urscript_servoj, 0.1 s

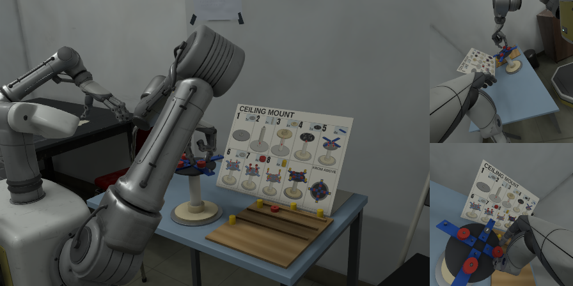R joints 144 45 -108 123 99 -71 116, 535 -9 193, 0 -1 -100, 95 -31 0, 17, tips 15 27 134, 17 74 136, 7 47 77, -11 43 69. L joints 81 99 -47 95 136 -90 -39, 509 448 235, 0 -1 -100, -36 93 0, 104, tips 6 35 118, 25 -136 118, 7 -137 118, -12 -138 114. Torso joints 475. Base. Camera -252 -830 611, 68 66 -31, 68 -73 -5
servoj([2.5100, 0.7886, -1.8870, 2.1452, 1.7362, -1.2335, 2.0172]) # right
rq_move(213) # right
set_thumb([0.015, 0.027, 0.134]) # right
set_index([0.017, 0.074, 0.136]) # right
set_middle([0.007, 0.047, 0.077]) # right
set_ring([-0.011, 0.043, 0.069]) # right
servoj([1.4083, 1.7228, -0.8200, 1.6547, 2.3802, -1.5791, -0.6827]) # left
rq_move(0) # left
set_thumb([0.006, 0.035, 0.118]) # left
set_index([0.025, -0.136, 0.118]) # left
set_middle([0.007, -0.137, 0.118]) # left
set_ring([-0.012, -0.138, 0.114]) # left
set_torso([0.475])
set_base([0.000, 0.000, 0.0000])

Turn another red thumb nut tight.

servoj([2.4110, 0.9535, -1.8406, 2.2279, 1.5719, -1.0079, 1.6061]) # right
set_index([0.017, 0.073, 0.136]) # right
set_middle([0.007, 0.048, 0.079]) # right
set_ring([-0.011, 0.044, 0.071]) # right
servoj([1.4100, 1.7219, -0.8195, 1.6526, 2.3791, -1.5822, -0.6821]) # left
set_thumb([0.006, 0.035, 0.117]) # left
set_base([0.000, 0.000, -0.0003])
